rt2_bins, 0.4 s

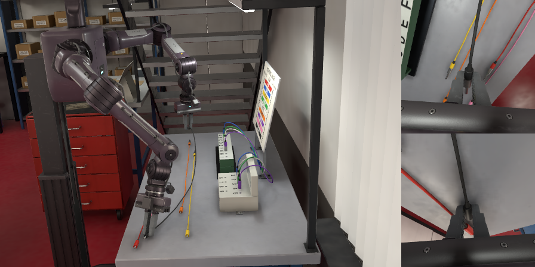R 332 -456 866, -19 -38 -91, 89 -45 0, 12. L 453 164 1032, -4 11 -99, -94 -34 0, 12. Base. Camera 549 -1727 1630, -2 95 -32, 100 1 -5

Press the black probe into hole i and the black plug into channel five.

0 140 133 183 138 123 123 255 133 123 144 119 125 136 255 128 128 128
